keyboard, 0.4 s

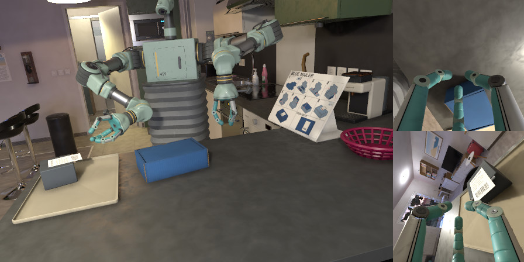R -414 301 997, -67 20 -72, 18 98 11, 29, tips 0 -23 147, 20 11 146, -20 11 146. L 97 300 1052, 1 100 -3, 46 -4 -89, 30, tips 0 23 147, 20 -12 146, -20 -12 147. Base. Camera 451, -3 30 95, 100 9 0

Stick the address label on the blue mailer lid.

L> x1 B -4 14 -3.2
